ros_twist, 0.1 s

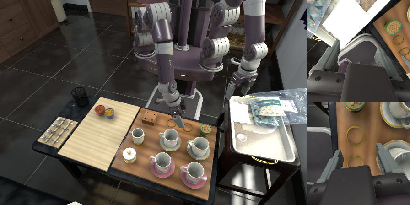R 355 114 95, -6 36 -93, 98 19 1, 74. L 231 333 223, 0 0 -100, 65 -76 0, 78. Base. Camera 937 179 822, -64 -23 -73, -33 94 -1

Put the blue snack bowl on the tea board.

right_twist: {linear: {x: 0.025, y: -0.223, z: 0.003}, angular: {x: 0.03, y: -0.03, z: -0.11}}
right_gripper: {position: 0.074}
left_twist: {linear: {x: 0.000, y: 0.000, z: 0.000}, angular: {x: 0.00, y: 0.00, z: 0.00}}
left_gripper: {position: 0.078}
cmd_vel: {linear: {x: 0.000, y: 0.000}, angular: {z: 0.00}}
